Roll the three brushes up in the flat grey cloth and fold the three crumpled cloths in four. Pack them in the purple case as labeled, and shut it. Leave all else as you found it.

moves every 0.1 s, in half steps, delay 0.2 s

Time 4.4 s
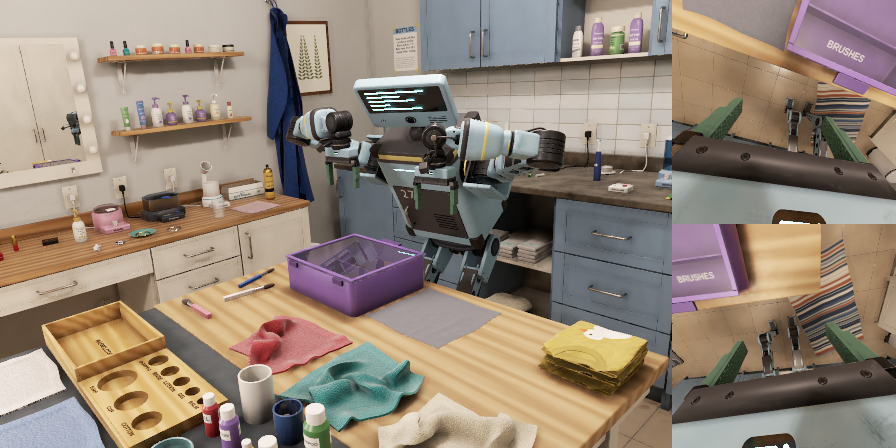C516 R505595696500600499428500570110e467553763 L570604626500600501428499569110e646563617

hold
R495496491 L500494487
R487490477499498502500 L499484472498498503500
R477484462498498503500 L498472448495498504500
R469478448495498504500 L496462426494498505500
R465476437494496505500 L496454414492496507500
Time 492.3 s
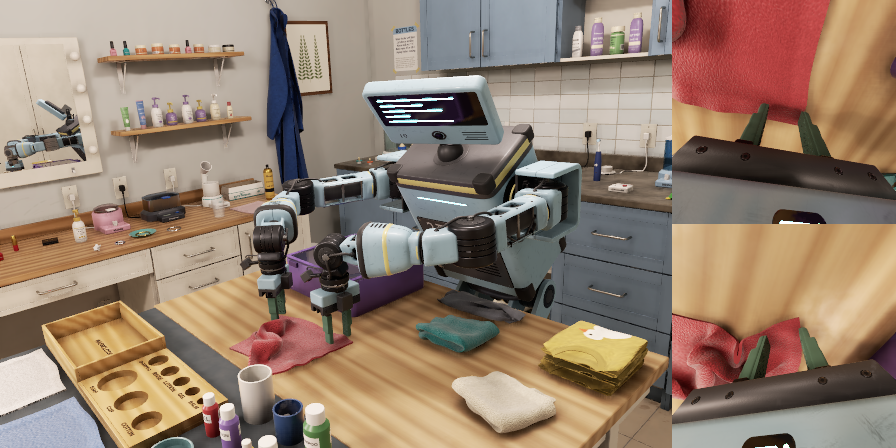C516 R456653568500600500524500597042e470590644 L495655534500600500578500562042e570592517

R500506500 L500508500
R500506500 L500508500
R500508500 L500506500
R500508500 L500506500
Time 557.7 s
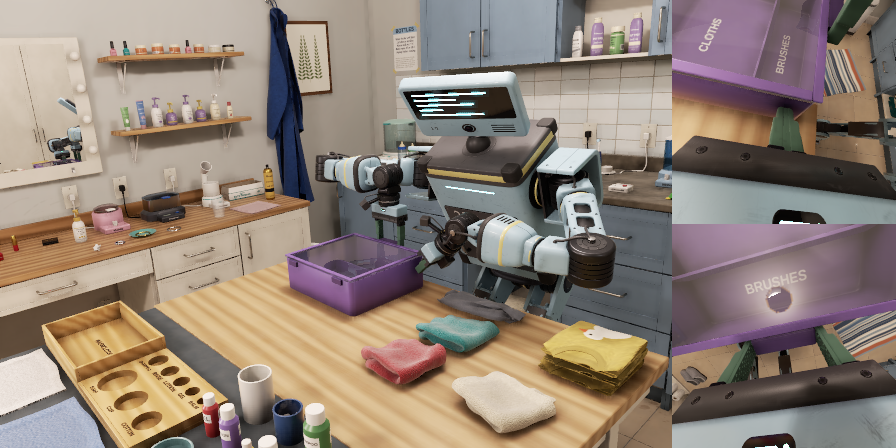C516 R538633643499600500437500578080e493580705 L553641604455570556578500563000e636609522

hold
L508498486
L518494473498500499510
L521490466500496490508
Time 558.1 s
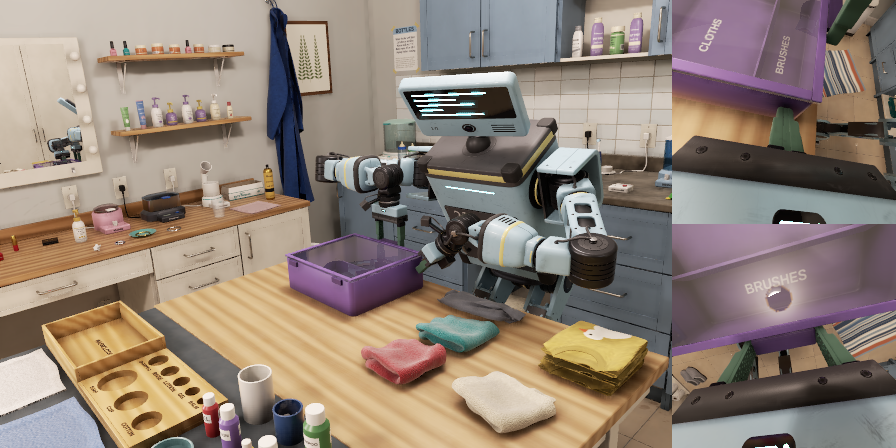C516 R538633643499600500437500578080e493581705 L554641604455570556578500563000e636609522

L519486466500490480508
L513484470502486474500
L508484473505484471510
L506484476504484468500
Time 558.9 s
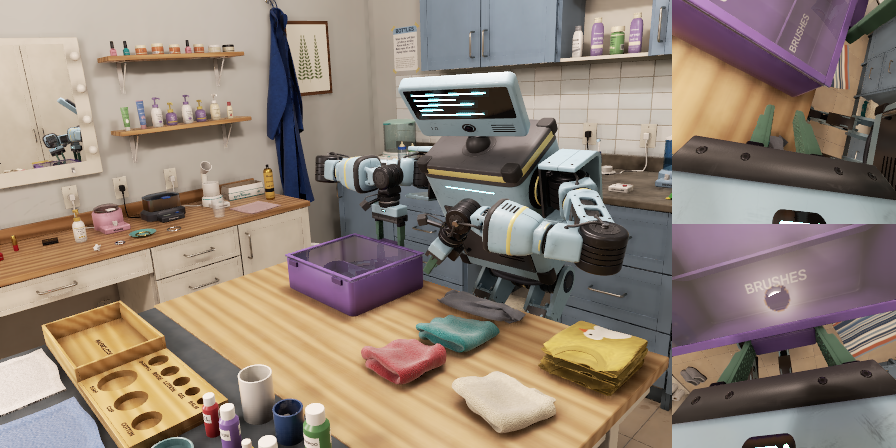C516 R538633643499600500437500578080e493581705 L560635591471580552561474574028e639601519

L507482478506484469507
L507482478504484468500
L506482479503484470508
L507482478505484471500
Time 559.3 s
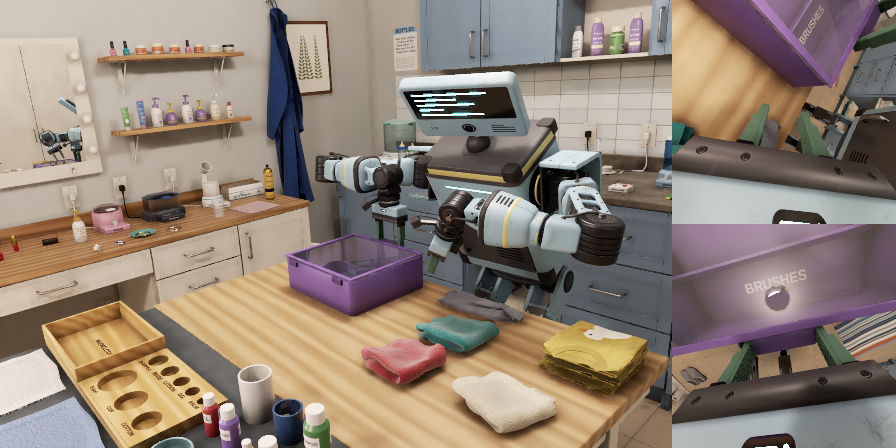C516 R538633643499600500437500578080e493581705 L561631587483583553544459579042e637596519

L507482478506484469507
L503482482504484468500
L501484488503484470508
L498486496503480477500
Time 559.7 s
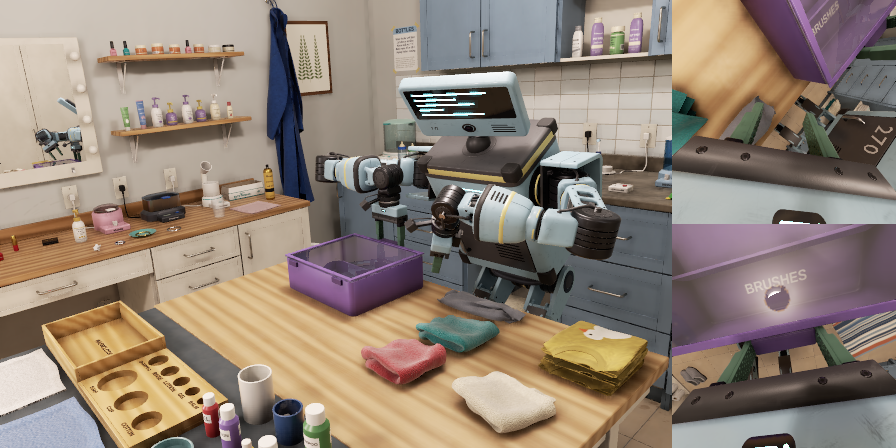C516 R538633643499600500437500578080e493581705 L562627582496584554524448582057e634593520

L492488504501476483508
L484492511497472490500
L478496518495468496508e493480502
L474496523494466498500
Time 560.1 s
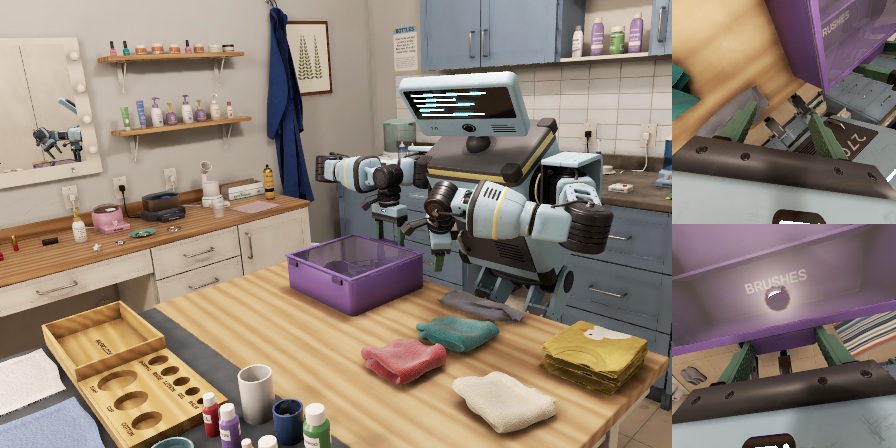C516 R538633643499600500437500578080e493581705 L561624582500584555499445584073e630589521

L474496528494466498508
L472498529493466499500
L474498528494466501509
L474498528496466499500
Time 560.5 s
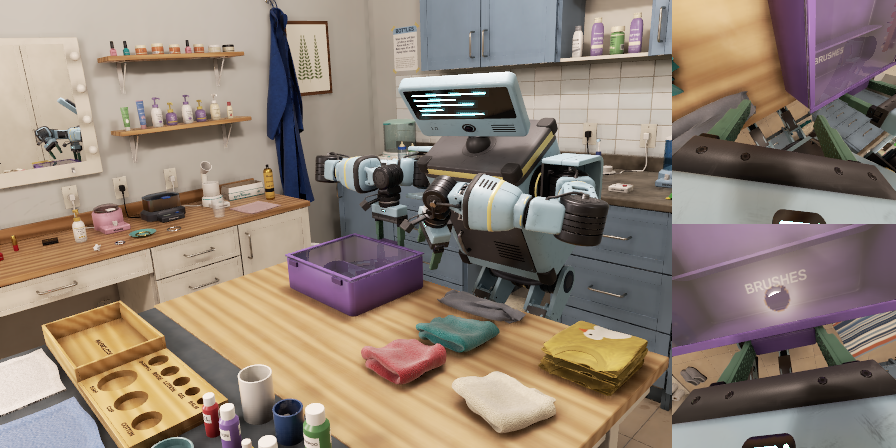C516 R538633643499600500437500578080e493581705 L556623587490586550480449584089e629586521

L474498528494466498508
L474496528494464498500e473464515
L474500528494466498504e472464516
L471508531496472499500e464480520
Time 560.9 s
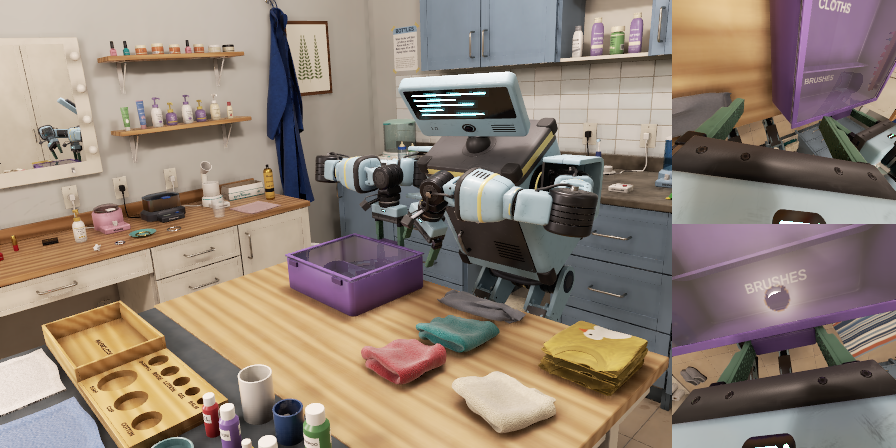C516 R538633643499600500437500578080e493581705 L549623594478589540455454577106e622579524

L469518534497480500500e456496524
L465534539498488499500e452506526
L464542540500496500500e451516528
L470538535e458518525
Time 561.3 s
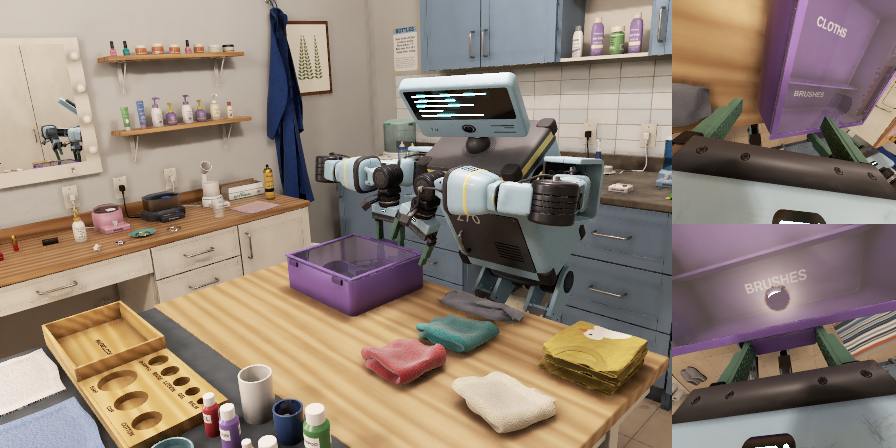C516 R538633643499600500437500578080e493581705 L544626601473590534444456570110e616577528

L479530527e470512520
L489514514
hold
hold
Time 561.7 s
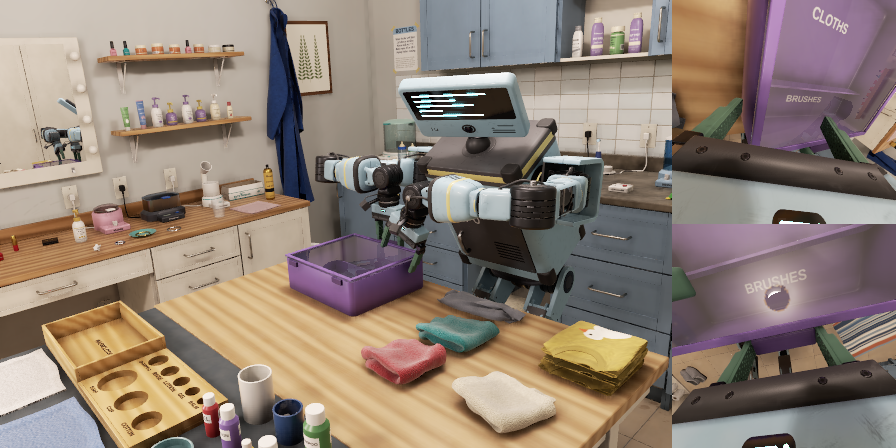C516 R538633642500600500437500578080e493581705 L538633608473590534443457570110e607580533

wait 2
L499500502
L498500503
L495500504
L494500505
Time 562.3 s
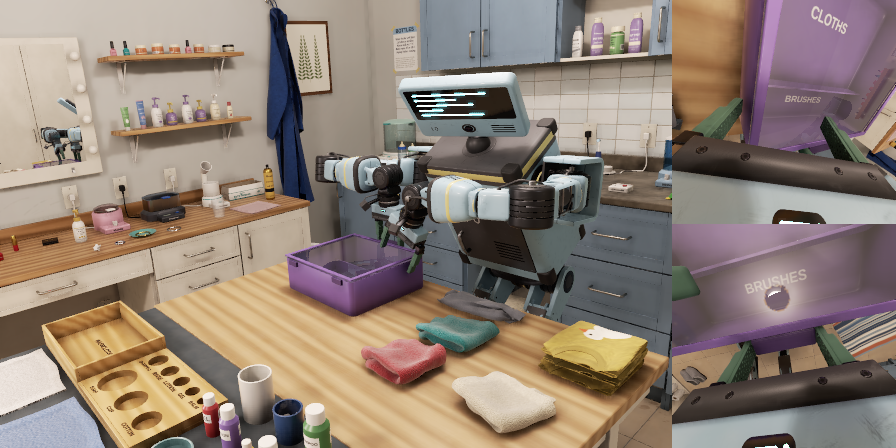C516 R538633642500600500437500578080e493581705 L538633608472590534443456570110e607580533

L495500506
L496500505
L495500506
L494500508
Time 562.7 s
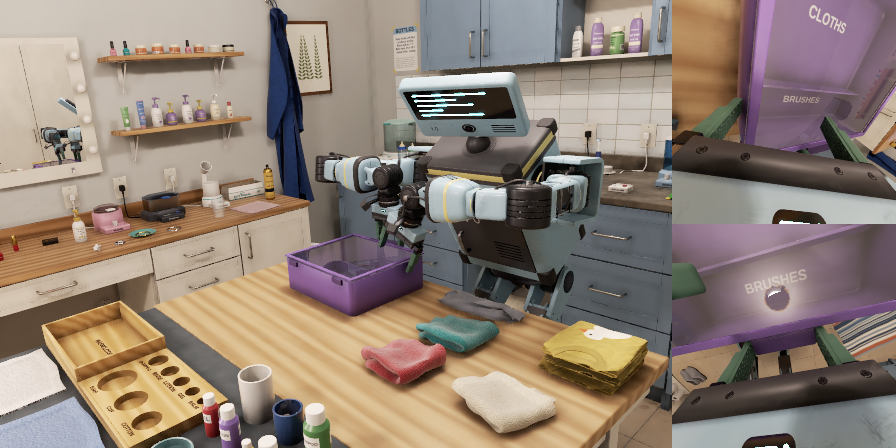C516 R538633642500600500437500578080e493581705 L537633609473590534443457570110e605580534

L491500511
L490500513
hold
hold
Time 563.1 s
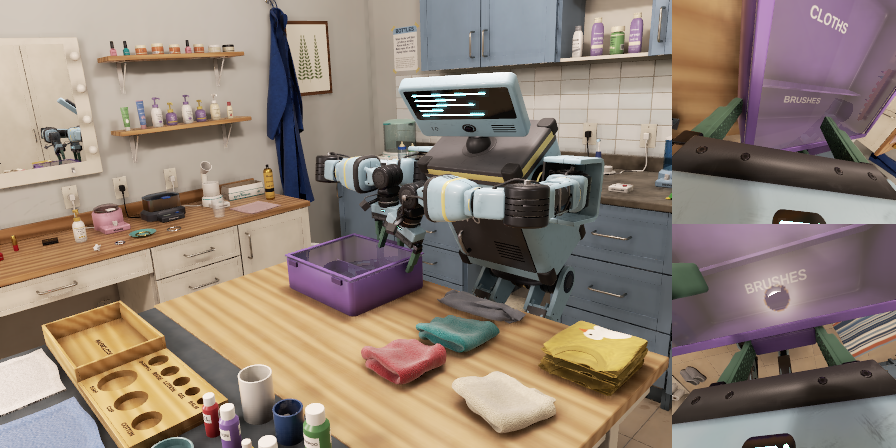C516 R538633643500600500437500578080e493581706 L537633609474591532443458571110e604579535

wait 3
R501498496
R501496496
R501494496 L493500509
R504492495 L493502509
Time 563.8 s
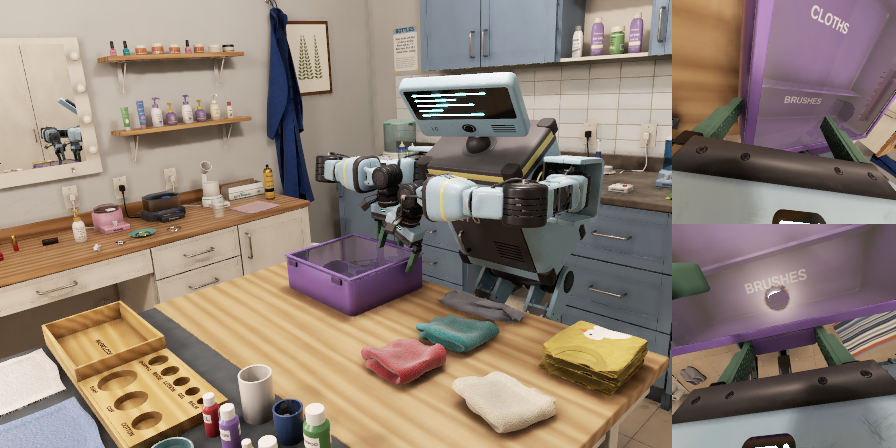C516 R537633643500600500437500578080e493581706 L536633609474591532443459571110e604579536

R504490495
R504490495
R504488495 L493504509
hold
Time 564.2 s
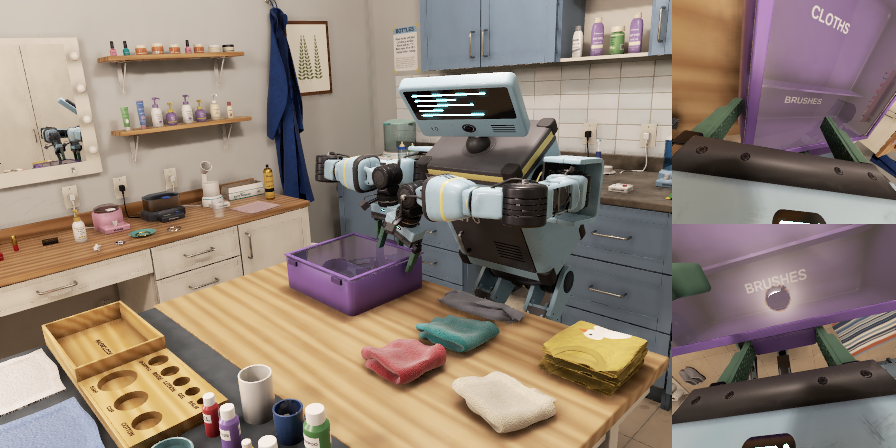C516 R537633643499600501437499578080e493580706 L536633610474591532443459571110e604579536

R504490495 L494506508
hold
hold
hold
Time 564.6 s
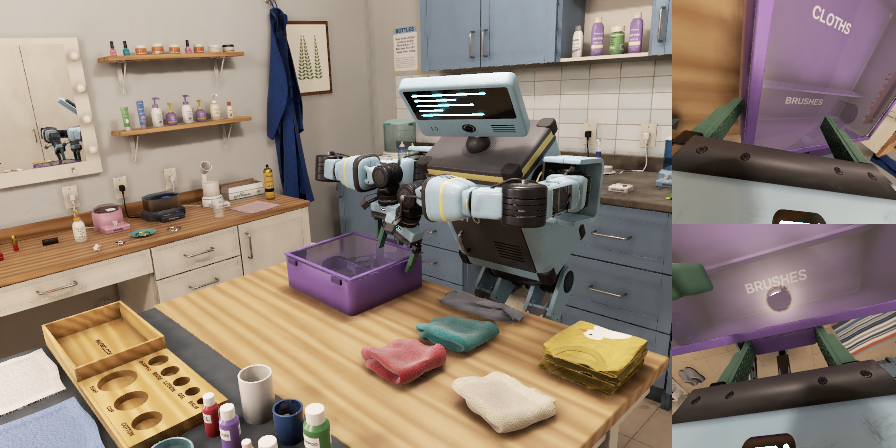C516 R537632643499600501437499578080e493580705 L536634610475591532443459571110e604579536

hold
L494504511
R502492494
R504490495 L493506512
R505490494 L491506511
L490508513
R503490492
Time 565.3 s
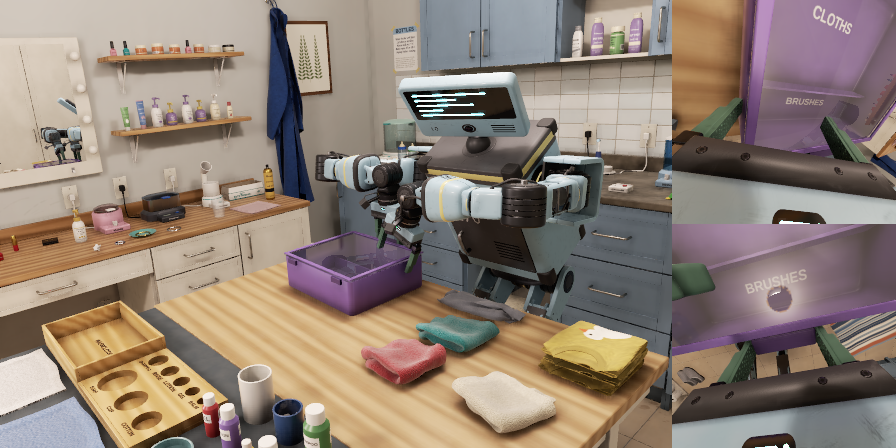C516 R537632643499600501437498578080e493580705 L536634610475591532443459571110e603579536

L490508513
R505490491 L489508514
hold
hold
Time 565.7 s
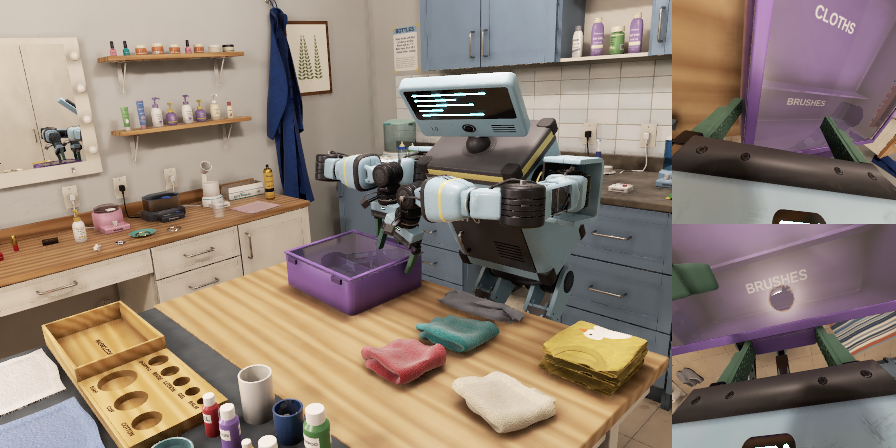C516 R537632643498600502437497578080e493580705 L536635610475592531442460571110e603580537

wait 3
R505492491494498495500
R505492491492498494500
hold
R506492489492498494500
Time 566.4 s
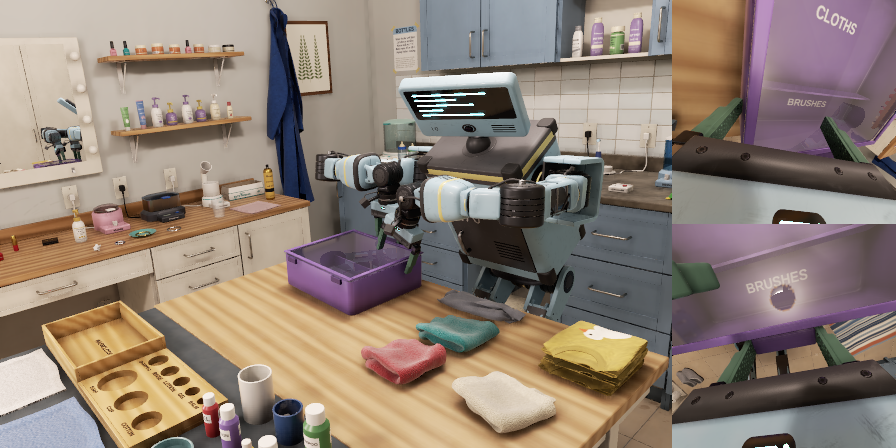C516 R537631643499600502437498578080e493579705 L536635610475592531442460571110e603580537

R506492489491498493500
R506492489491498493500
hold
hold
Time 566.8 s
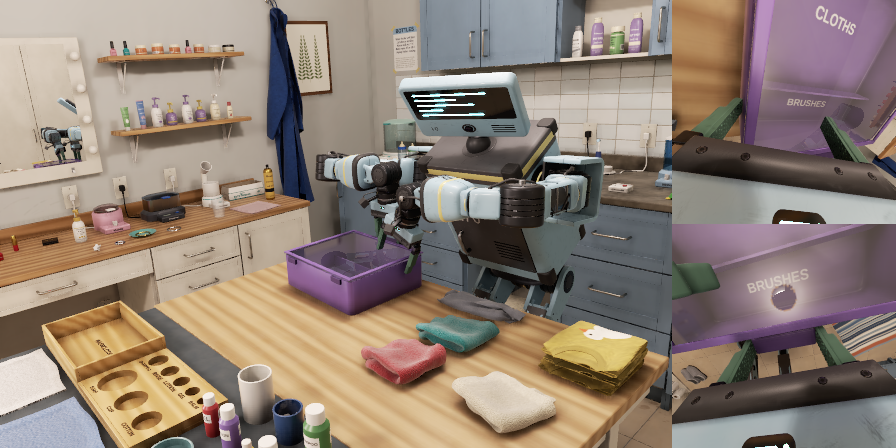C516 R537631643500600499437501578080e493580707 L536635610475592531442460571110e602580537

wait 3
R505494491 L491504511
R505496491496498499500 L494502508
L495502506
R502498491500498500500 L496500505
R501498493 L498500503
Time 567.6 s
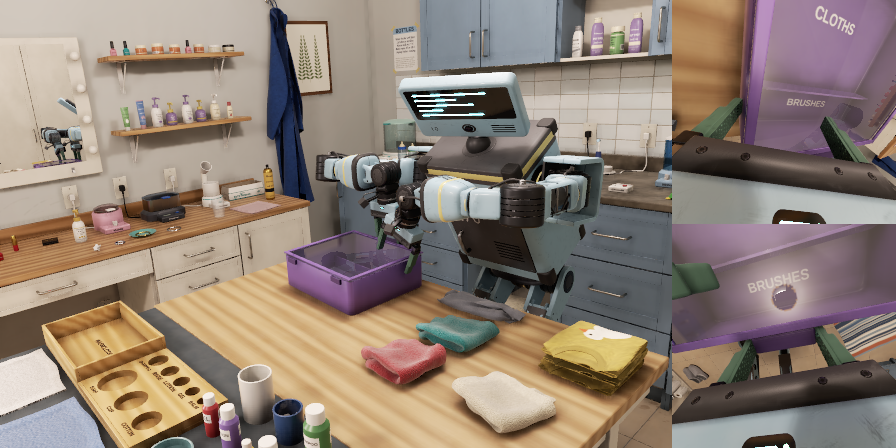C516 R537632643501600499438501578080e493580707 L536635610475592531442460571110e603580537

R501500493500496503500 L500498503
hold
R501498496
hold
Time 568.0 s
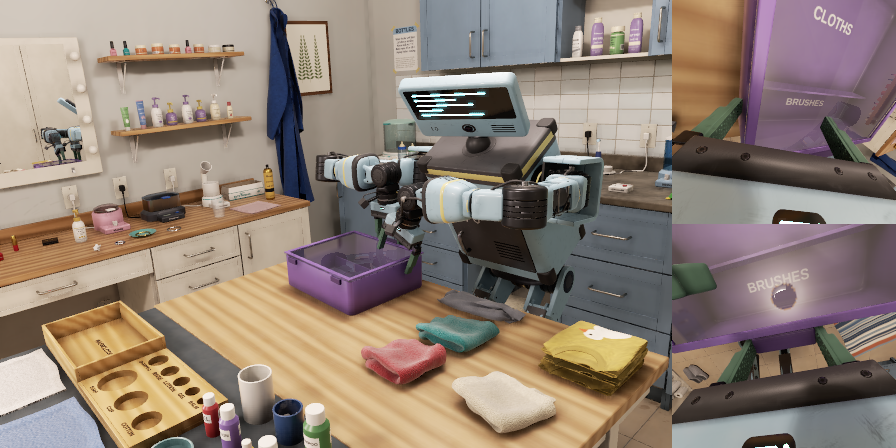C516 R538632643501600499438501578080e493580707 L536634610474591532443458571110e604580536

hold
hold
R501498496 L502498501
R501500496 L503498500
R501502496 L505498496
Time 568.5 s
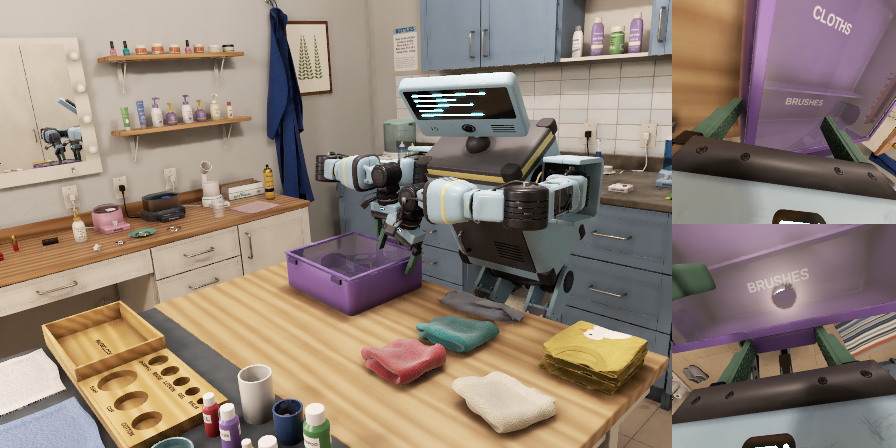C516 R538632643501600499438501578080e493580707 L536634610473591533443458571110e604581535

R500504497 L506498495
R500504497 L506498492
R500502500 L506498492
R500502500
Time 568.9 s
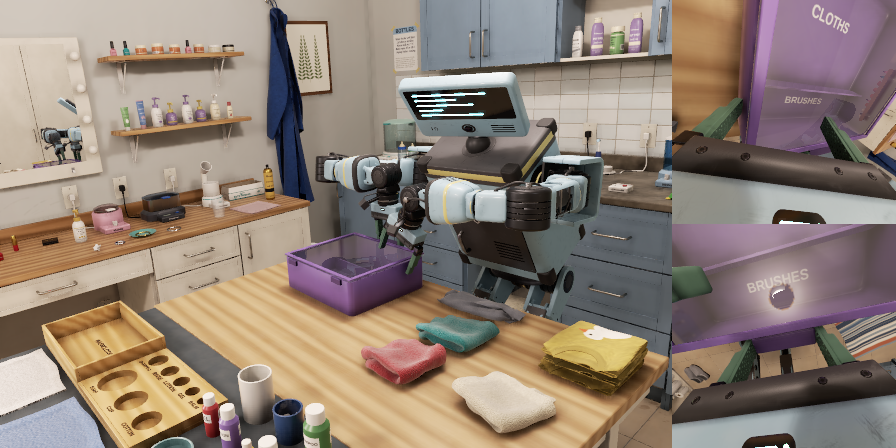C516 R538633642501600498438502578080e493581707 L537634609473590534444457570110e606581534

L502500497
hold
hold
hold
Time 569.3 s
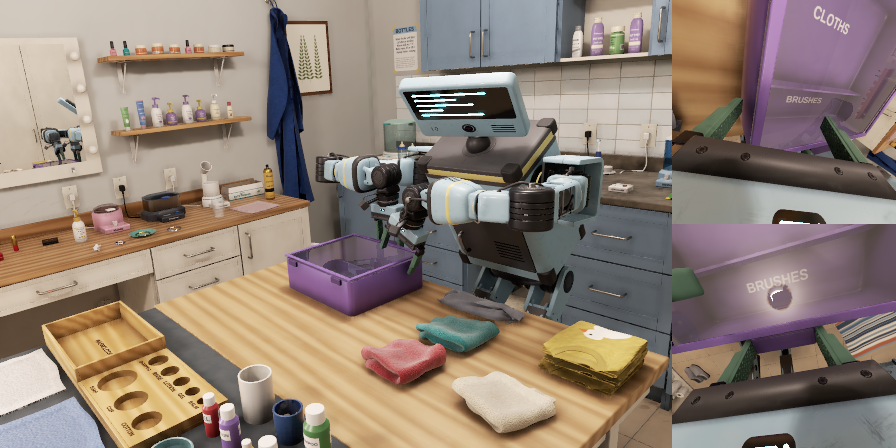C516 R538633642501600498438502578080e493581707 L538634608472590534443456570110e607581533

R500500500500500500500
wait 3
L509496489500500500495
R500500500500500500504 L518492476500500500484
L532488462
R500500500500500500522 L540484455497500500487
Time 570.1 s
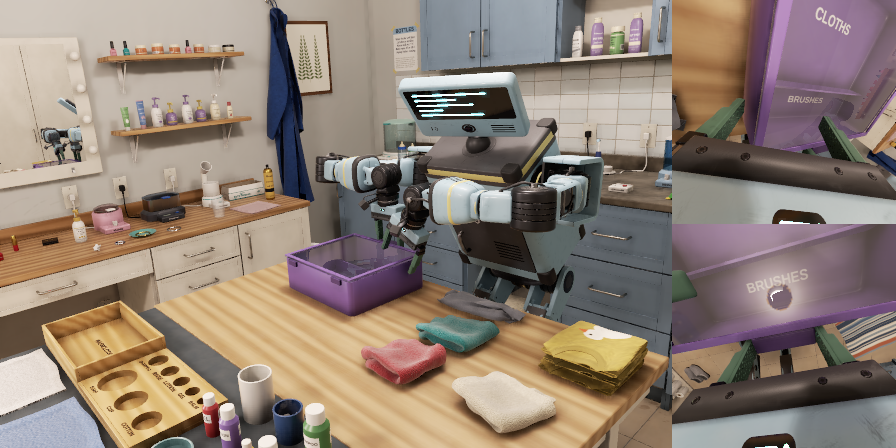C516 R538633642501600498438502578080e493581707 L539633606472590534443456570098e608581533

R501500498502498501500 L545480454494498501500
R501502498505498504500 L549478460488498499483e547472478
L554476463481496498500e541460486
R499500502 L556472467476496499481e535450494
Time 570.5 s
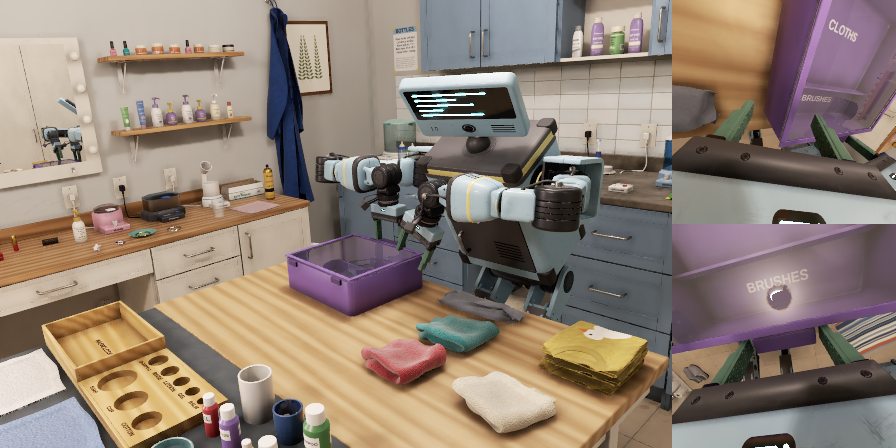C516 R538633642501600499437501578099e493581706 L548630597472591531443458571074e618580526

R499500502502500501500 L559470470471496498500
L556472473471494498490
R498498499502500501500 L546474477477496500500
L533482483483498499500
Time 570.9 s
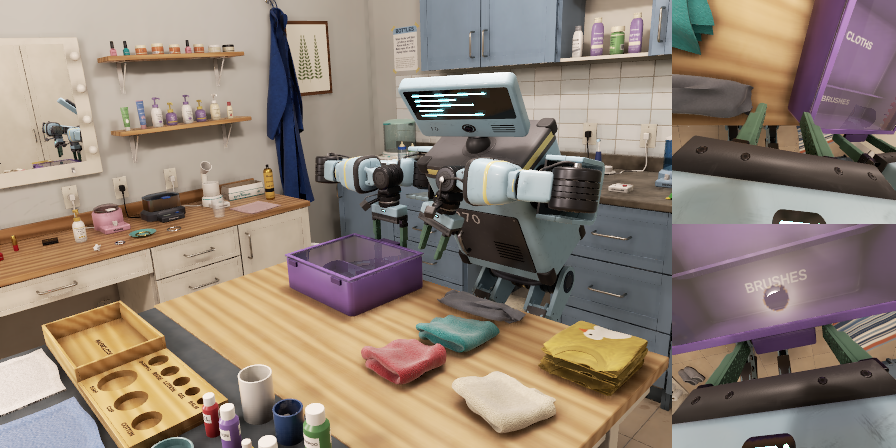C516 R538633642499600501437499578102e493581705 L560623590472595513441472575042e626570524

R500500500 L517492491491498498500
hold
hold
L500500500
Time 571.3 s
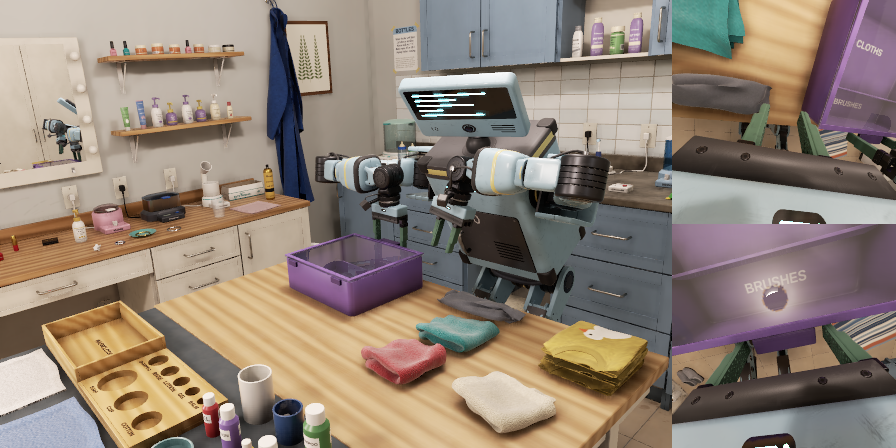C516 R538633642499600501437498578102e493581704 L566620587472596503439480577040e630564525

hold
R498500499
R497500498 B498500500
R496500495 B497499500
R496500495 B496499500
R493500492 B495499500
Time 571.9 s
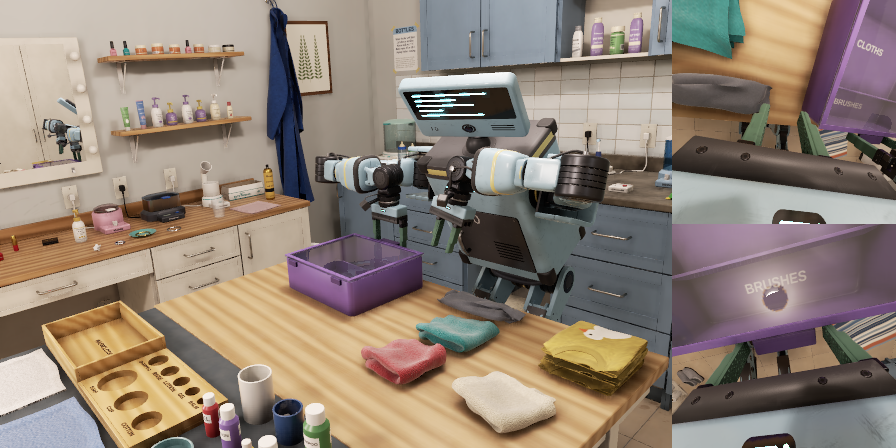C516 R537633642499600501437498578102e493581704 L566620587472596503439480577040e630564525

R491500488 B494499500
R491500488 B493499499
R490500487 B492498499
R488500486 B491498500
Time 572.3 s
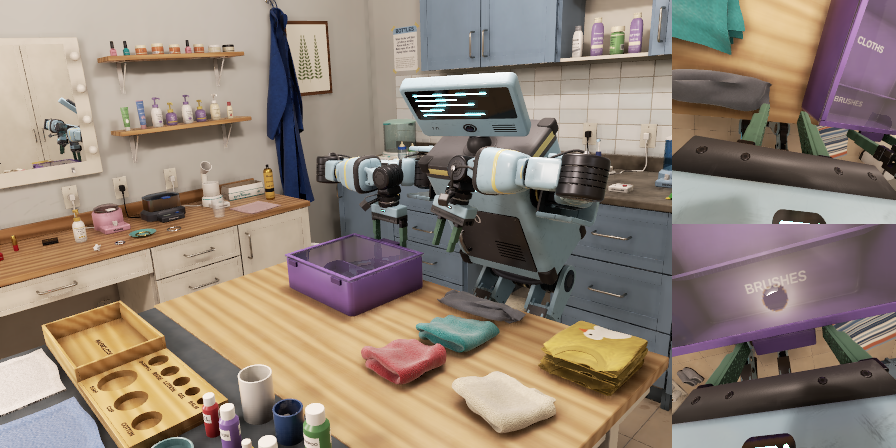C516 R538633642499600501437498578102e494581705 L568620589472596503439480577040e631564527

R488500483 B490498500
R487500480 B489498499
R487500480 B488498499
R485500481 B487498500
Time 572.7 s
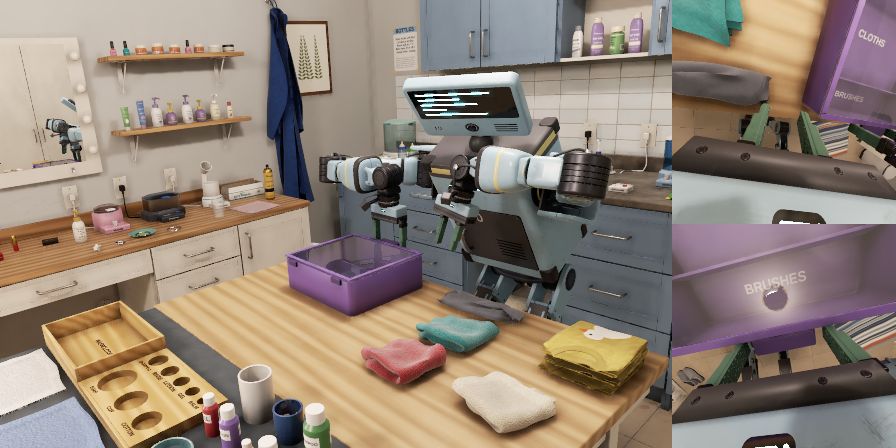C516 R537633642499600501437498578102e496581706 L570620592472596503439480577040e633564530

R483500479500498500500 B487497500
R483500477 B486497499
R481500475 B485497499
R481500475e500496487 B485497499
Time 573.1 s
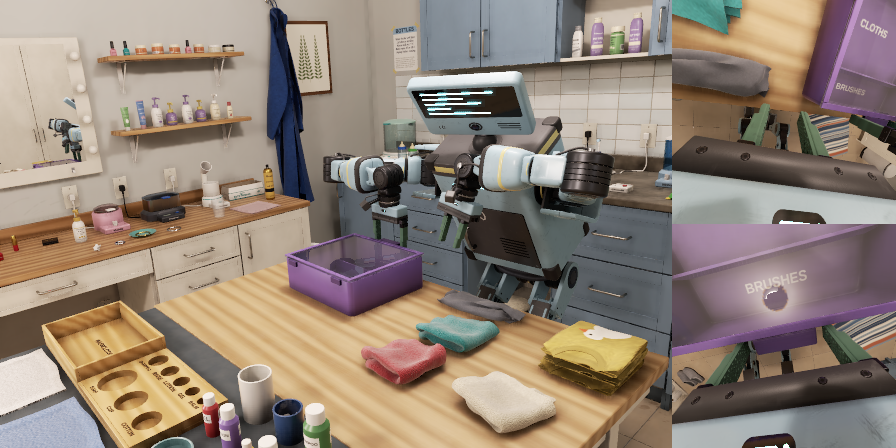C516 R538633642499600501437498577102e501582709 L574620597472596503439480577040e637564535

R481500475e501492486 B485497500
R480500474 B484497499
R479500471 B483497499
R479500471 B483497499
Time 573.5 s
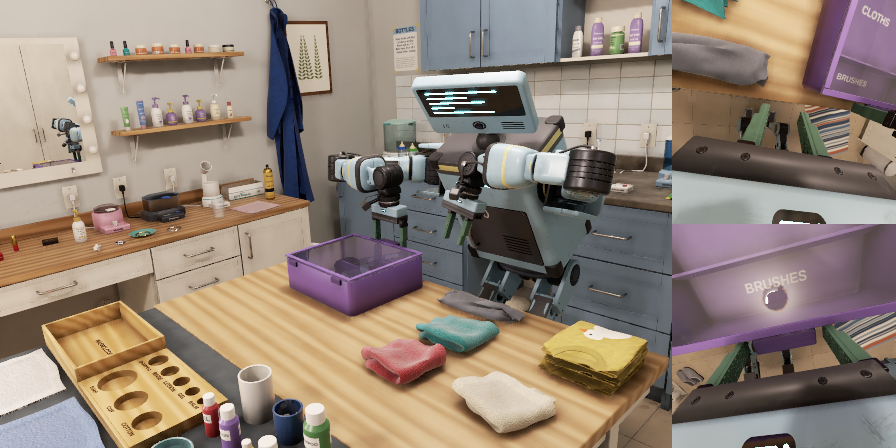C516 R538633642499600502437498577102e504581711 L577620602472596503439480577040e640564539

R480500474 B484497500
R478500473 B483497499
R479500471 B483496499
R481500473 B483496499
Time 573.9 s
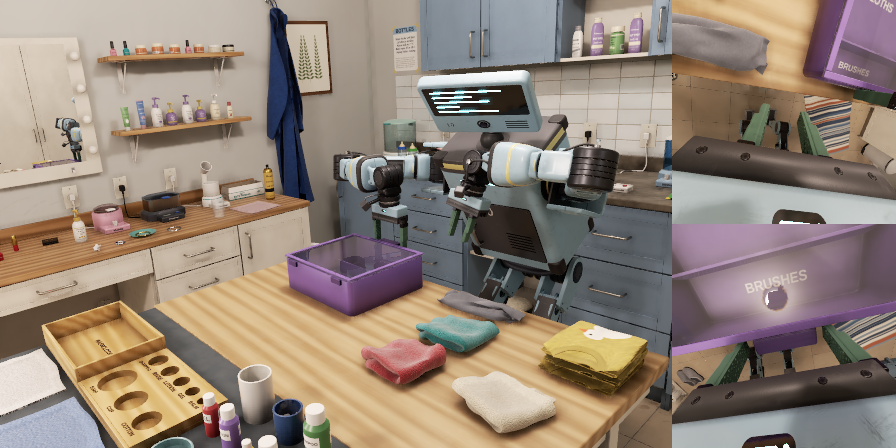C516 R538633642499600502437498577102e510582713 L582620608472596503439480577040e646564546

R478500473 B483497500
R478500473500498500500 B484497499
R481500473 B484497499
R480500474 B484497499
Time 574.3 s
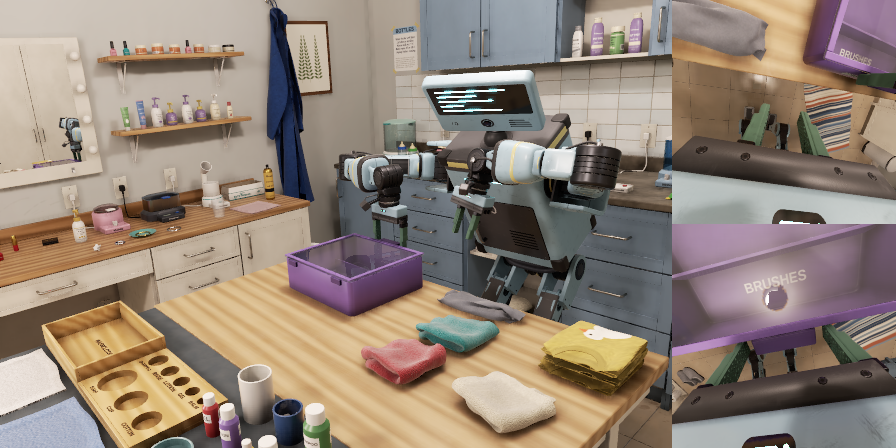C516 R538633642499600501437498578102e514582715 L586620613472596503440480577040e649564551

R481500475 B484497500
R482500474 B485497500
R482500474 B486497499
R483500477 B487497499
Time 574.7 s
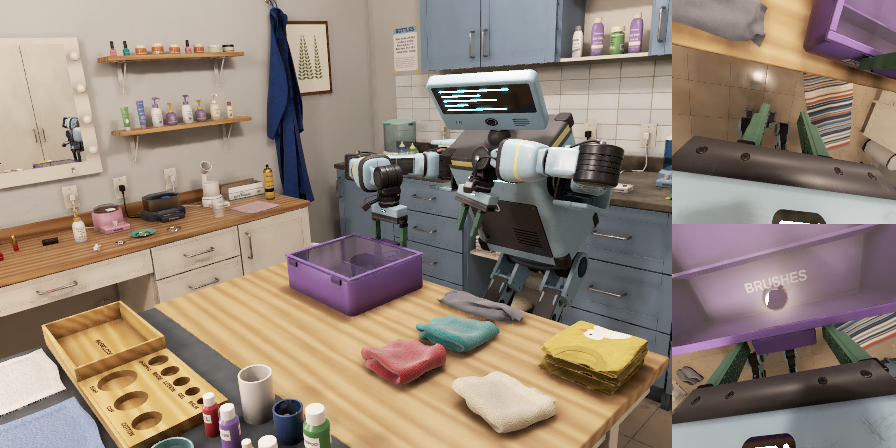C516 R538633642499600502437498577102e519582716 L591620619472596503440480577040e653564556

R483500479 B487497499
R485502481 B487498500
R486500482 B488498500
R488500483e504492485 B490498500
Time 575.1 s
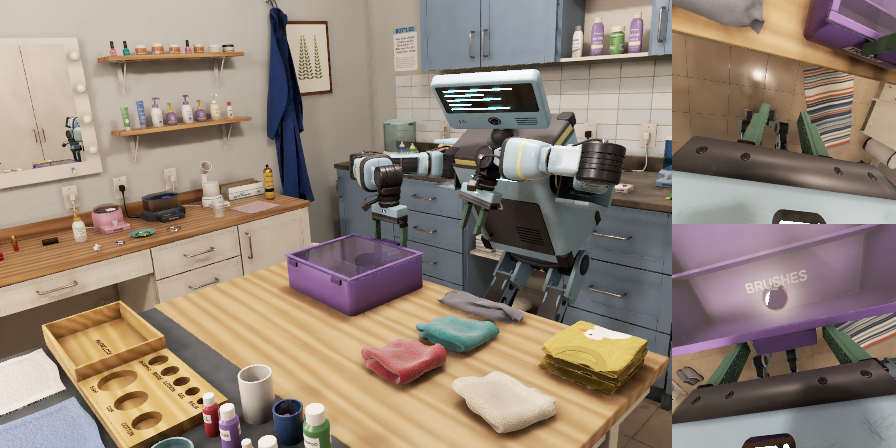C516 R538633642499600502437498577102e523583717 L594620624472596503440480577040e657564561

R488500483 B491498499
R487500485 B491498499
R490500487 B492499500
R493500489 B493499500
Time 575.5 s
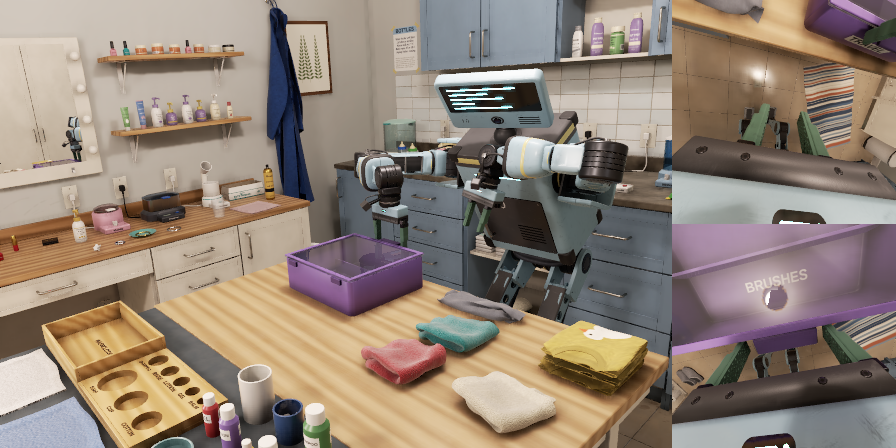C516 R538633642499600502437498577102e527582718 L597620627472596503440480578040e660564564

R495500491 B494499500
R493502492 B496499500
R494500495 B497499500
hold
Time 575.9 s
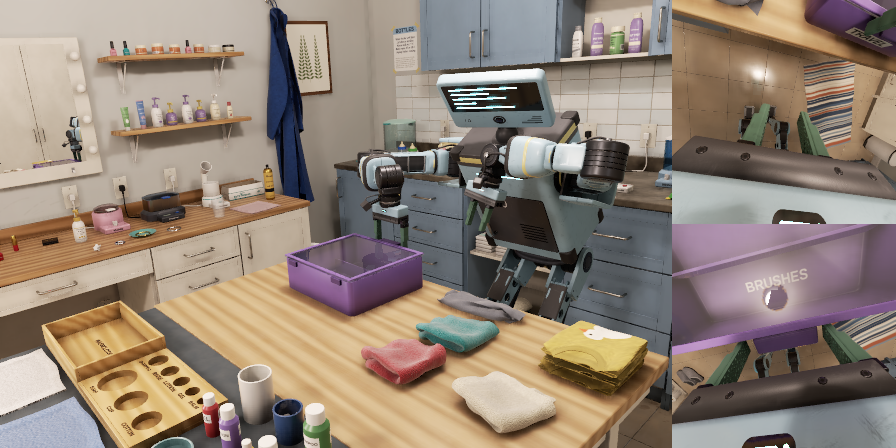C516 R538633642499600501437498577102e530582718 L600620630472596503440480578040e662564567

R500500497 B499500500
hold
hold
hold
